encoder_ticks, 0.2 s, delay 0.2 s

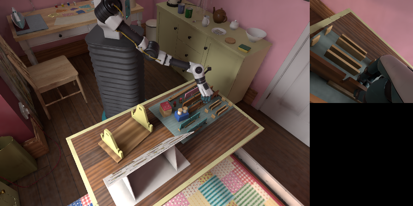R joints 43 -5 34 -36 -53 59, 648 -242 58, 0 0 -100, 76 -65 0, 3, tips 15 37 125, 21 55 126, 3 55 124, -10 40 66, -22 39 59. Torso joints 410. Base. Camera 473 -1156 966, -12 66 -74, 98 20 3
2539,1993,2434,1638,1444,2720,3,15,37,125,21,55,126,3,55,124,-10,40,66,-22,39,59,410,0,0,2048

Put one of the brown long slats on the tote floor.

2520,1987,2573,1673,1343,2644,0,14,51,119,20,46,123,4,51,123,-10,40,66,-21,39,59,410,0,0,2048
